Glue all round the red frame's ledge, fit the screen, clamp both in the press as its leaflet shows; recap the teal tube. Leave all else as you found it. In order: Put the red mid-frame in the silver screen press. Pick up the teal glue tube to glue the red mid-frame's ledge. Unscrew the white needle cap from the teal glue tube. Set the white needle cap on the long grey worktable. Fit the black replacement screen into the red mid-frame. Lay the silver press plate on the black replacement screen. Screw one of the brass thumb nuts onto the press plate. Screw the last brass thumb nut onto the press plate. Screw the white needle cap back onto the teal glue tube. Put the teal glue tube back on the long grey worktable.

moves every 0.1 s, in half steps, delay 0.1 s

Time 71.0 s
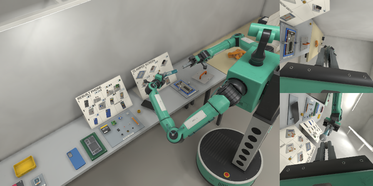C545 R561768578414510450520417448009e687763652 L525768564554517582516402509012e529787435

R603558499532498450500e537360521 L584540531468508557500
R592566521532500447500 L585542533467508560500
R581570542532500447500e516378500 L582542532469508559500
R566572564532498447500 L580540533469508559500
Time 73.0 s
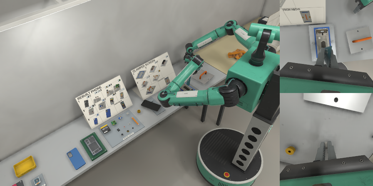C545 R585831656500600499457500410009e667731651 L572791584484591539593500537012e520768498

R501504497
R501498497
hold
hold
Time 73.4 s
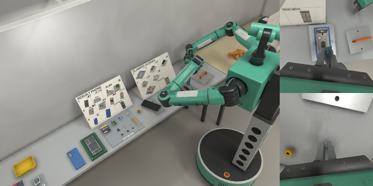C545 R584833656500600500457500410009e667734651 L572791584484591539593500537012e520767497

hold
hold
R498496497 L500498496
hold
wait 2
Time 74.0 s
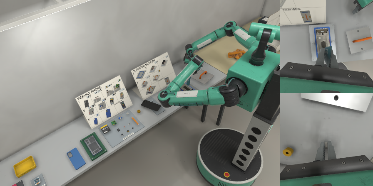C545 R584833655500600500457500410009e666734651 L572791583484591539593500537012e520767497

hold
R504502495
R506504494
R504506495
R503504498
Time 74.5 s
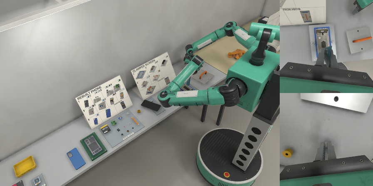C545 R584833655500600500457500410009e666734651 L572791583484591539593500537012e520768497

R502504499
R501504497
R501504497
R501504497
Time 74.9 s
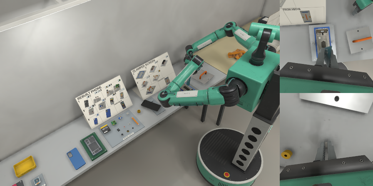C545 R585835655500600500457500410009e666735651 L572791583484591539593500537012e520768497

R502504499
R502504499
R501498497
R502498499
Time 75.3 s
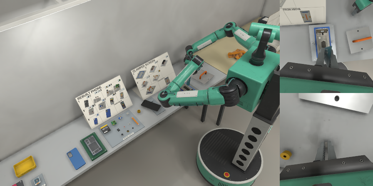C545 R585836655500600500457500410009e666735651 L572791583484591539593500537012e520767497

hold
hold
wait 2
R501498497500500500521
hold
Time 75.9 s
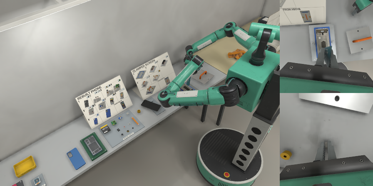C545 R585836655500600500457500410009e666735651 L572791583484591539593500537012e520768497

hold
hold
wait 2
R502486499 L500504504
R502476499 L498510513
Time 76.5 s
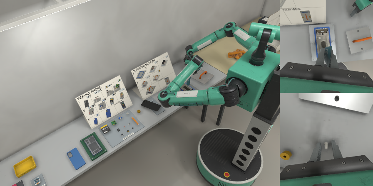C545 R585836655500600500457500410030e666735651 L572791583484591539593500537012e520767497

R502464499 L497516520
R501460497 L497520520
R499462498 L499520510
R501472497 L499516503
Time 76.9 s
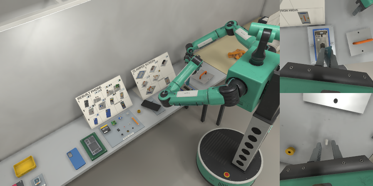C545 R585829655500600500457500410030e668732652 L571795587484591539593500537012e521769499

R501482497 L501508497
hold
hold
hold
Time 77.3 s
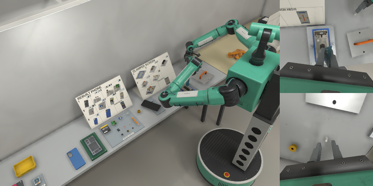C545 R585825655500600500457500410030e669730652 L571797588484591539593500537012e521770498

hold
L501500497
hold
L502500499
L502500499
hold
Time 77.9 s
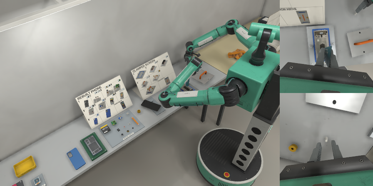C545 R585825655500600500457500410030e669730652 L571798588484591539593500537012e521770498

L501500497
L501500497
L501500497
L501500497
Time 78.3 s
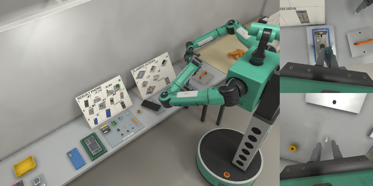C545 R585826655500600500457500410030e669730652 L571798588484591539593500537012e521770498

hold
L501500497
hold
L502500499
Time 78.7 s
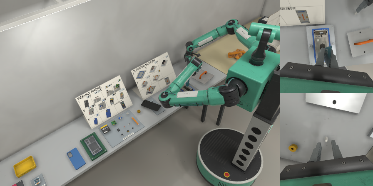C545 R585826655500600500457500410030e669730652 L571799588484591539593500537012e521771498

L500500500
hold
L501500497
hold
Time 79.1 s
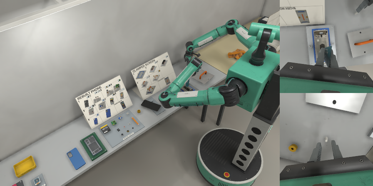C545 R585826655500600500457500410030e669730652 L571799588484591539593500537012e521771498

L501500497
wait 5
L501500497
hold
L501498497
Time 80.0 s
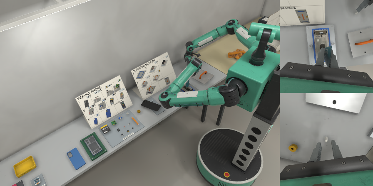C545 R585825655500600500457500410030e669730652 L571800588484591539593500537012e521771498

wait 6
L502494499
L502492499
L501492497
hold
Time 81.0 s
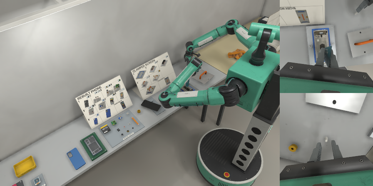C545 R585826655500600500457500410030e669730652 L571799588484591539593500537012e521771498

hold
L502498499500500500492
hold
L501498497500500500497
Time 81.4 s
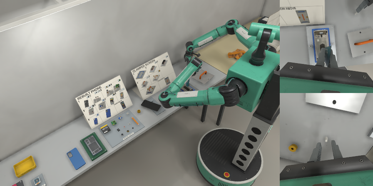C545 R585825655500600500457500410030e669730652 L571799588484591539593500537009e521771498

hold
L501498497500500500497
hold
hold
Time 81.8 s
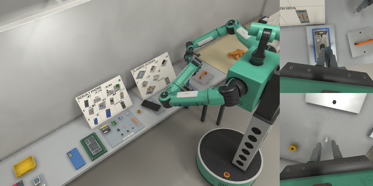C545 R585825655500600500457500410030e669730652 L571799588484591539593500537009e521771498

hold
hold
L501498497500500500509
hold
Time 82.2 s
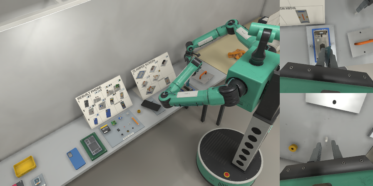C545 R585825655500600500457500410030e669730652 L571799588484591539593500537009e521771498

L501496497500500500509
hold
L502498499
hold
hold
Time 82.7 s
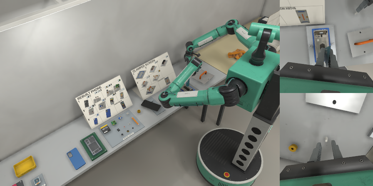C545 R585825655500600500457500410030e669730652 L571799588484591539593500537012e521770498

hold
L511498487
L521496477
L529496470
L531498469
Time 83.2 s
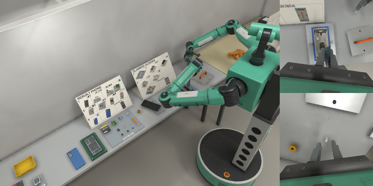C545 R585826655500600500457500410030e669730652 L573799586484591539593500537012e521771498

L527500471
L521500477
L513500486
hold
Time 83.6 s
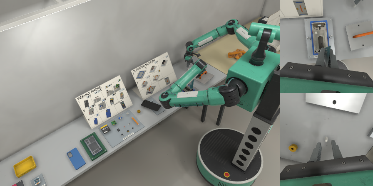C545 R585825655500600500457500410030e669730652 L579799580484591539593500537012e521772498

hold
hold
L499498498501500502492
L494498494
